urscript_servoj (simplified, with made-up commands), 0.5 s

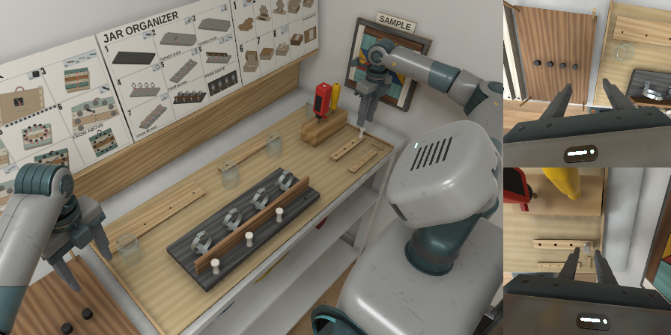R joints 95 81 -88 88 -89 96 -164, 509 -645 98, -1 0 -100, -14 -99 0, 36. L joints 101 57 -85 106 100 -102 64, 564 354 185, 0 0 -100, 26 -97 0, 77. Torso joints 617. Base. Camera 13 413 887, 52 -51 -68, -70 -71 0
right: servoj([1.6535, 1.4104, -1.5415, 1.5438, -1.5582, 1.6838, -2.8684])
right: rq_move(183)
left: servoj([1.7702, 1.0028, -1.4787, 1.8423, 1.7425, -1.7869, 1.1245])
left: rq_move(102)
set_torso([0.617])
set_base([0.000, 0.000, 0.0000])

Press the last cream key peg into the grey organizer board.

right: servoj([1.6250, 1.4150, -1.5675, 1.5553, -1.5641, 1.6287, -2.8621])
left: servoj([1.7713, 1.0021, -1.4804, 1.8414, 1.7427, -1.7862, 1.1241])
set_base([0.000, 0.000, -0.0002])
